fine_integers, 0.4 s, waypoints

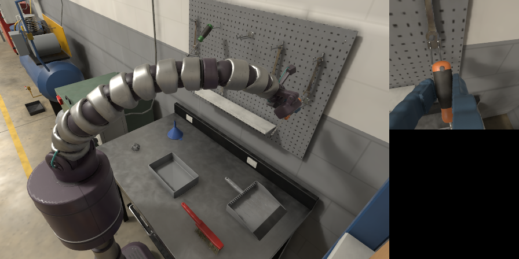R 778 -441 592, 79 -18 -59, -10 -98 17, 31. Camera -38 -758 1083, 52 59 -62, 76 -65 2
77764,-44135,59182,26400,-226,13112,3075

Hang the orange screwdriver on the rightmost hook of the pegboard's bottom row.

79551,-44576,58324,26311,-253,13238,0
